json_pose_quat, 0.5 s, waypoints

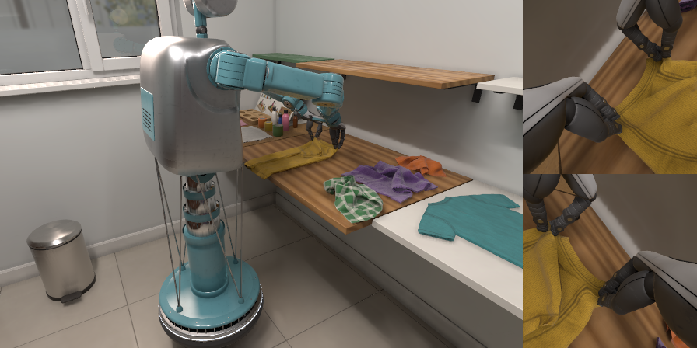R 626 -75 832, 6 1 -100, 95 29 6, 0, tips 15 38 124, 21 50 125, 5 48 125. L 618 70 833, 6 -2 -100, -95 29 -6, 0, tips 15 -36 124, 21 -50 125, 5 -50 126. Base. Camera -348 -1116 1328, 45 79 -41, 87 -50 -2
{"right": {"position": [0.626, -0.075, 0.832], "rotation": [0.020, 0.594, 0.804, 0.023], "gripper": 0.000, "thumb": [0.015, 0.038, 0.124], "index": [0.021, 0.050, 0.125], "middle": [0.005, 0.048, 0.125]}, "left": {"position": [0.618, 0.070, 0.833], "rotation": [0.020, -0.594, 0.804, -0.024], "gripper": 0.000, "thumb": [0.015, -0.036, 0.124], "index": [0.021, -0.050, 0.125], "middle": [0.005, -0.050, 0.126]}, "base": [0.000, 0.000, 0.000]}

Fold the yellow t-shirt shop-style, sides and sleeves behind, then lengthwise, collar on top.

{"right": {"position": [0.601, -0.075, 0.866], "rotation": [0.049, 0.593, 0.801, 0.067], "thumb": [0.021, 0.076, 0.104], "index": [0.018, 0.024, 0.112], "middle": [0.005, 0.035, 0.117]}, "left": {"position": [0.594, 0.071, 0.865], "rotation": [0.050, -0.592, 0.801, -0.067], "thumb": [0.020, -0.075, 0.104], "index": [0.018, -0.022, 0.110], "middle": [0.005, -0.036, 0.117]}}
